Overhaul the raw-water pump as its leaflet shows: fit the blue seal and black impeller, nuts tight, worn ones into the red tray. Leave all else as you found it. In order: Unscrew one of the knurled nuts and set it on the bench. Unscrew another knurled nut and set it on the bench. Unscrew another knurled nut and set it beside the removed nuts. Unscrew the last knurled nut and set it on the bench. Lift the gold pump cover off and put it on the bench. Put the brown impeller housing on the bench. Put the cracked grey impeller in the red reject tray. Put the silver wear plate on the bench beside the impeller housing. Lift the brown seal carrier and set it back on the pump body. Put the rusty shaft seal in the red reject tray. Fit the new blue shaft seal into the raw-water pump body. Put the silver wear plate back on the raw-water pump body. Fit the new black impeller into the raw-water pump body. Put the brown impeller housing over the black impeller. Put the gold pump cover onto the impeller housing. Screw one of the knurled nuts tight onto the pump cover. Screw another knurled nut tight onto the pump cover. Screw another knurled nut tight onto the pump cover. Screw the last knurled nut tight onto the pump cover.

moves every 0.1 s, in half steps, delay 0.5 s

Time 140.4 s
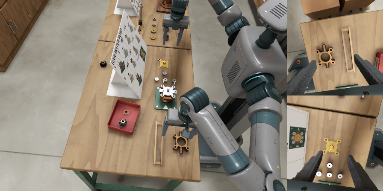C557 R547698471500600500600500493067e572626553 L546698332500600500400500507102e600661274

R503490501e497492499 L503488501e498492501
R503480501e497482499 L503478501e498482501
R501468502e497470499 L503468501e498470501
R503460501e498462501 L503458501e498460501
R503448501e498454501 L503448501e496452502
R503438501e500448500 L501438502e494444502
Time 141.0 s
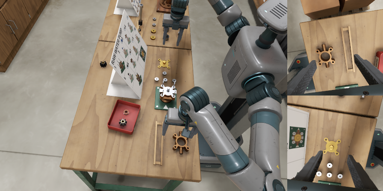C557 R547698471500600500600500493067e572625553 L546697333500600500400500507102e599660274

R501434502e500446500 L502434504e494442502
R502440504e500446500 L502438504e494444502
R503444503e498448501 L503442503e496446502
R503446501e497448499 L503444501e498446501
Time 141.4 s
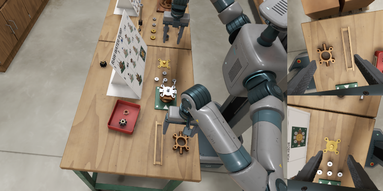C557 R547692471500600500600500493067e572619553 L546692333500600500400500507102e600654274

R503446501e497448499 L503444501e498446501
R503444501e497448499 L503442501e496446502
R503446501e498448501 L503444501e496446502
R503444501e498448501 L503442501e496446502
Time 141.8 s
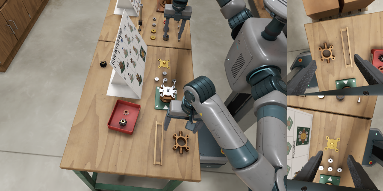C557 R547682471500600500600500493067e572610553 L546682333500600500400500507102e599645275

R501446502e498448501 L503446501e496446502
R501446502e498448501 L502446504e496448502
R503446503e498448501 L502444504e496448502
R503446503e498448501 L503446503e496446502
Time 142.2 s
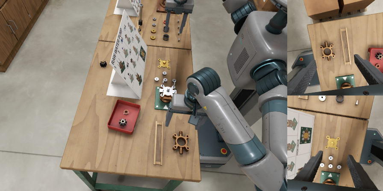C557 R547673471500600500600500493067e572601553 L546673333500600500400500507102e599636275

R503444503e498448501 L503444501e498446501
R503444501e497448499 L503444501e498446501
R503446501e497450499 L503444501e496448502
R503446501e497450499 L503444501e496448502
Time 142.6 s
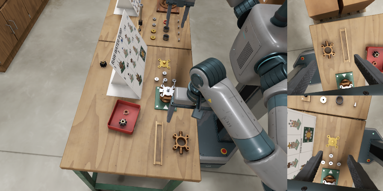C557 R547664471500600500600500493067e572592553 L546664333500600500400500507102e599627275

R503446501e497450499 L503446503e496448502
R503448501e497450499 L502446504e496448502
R503450503e497452499 L503448503e496448502
R502450504e498452501 L503448501e496450502
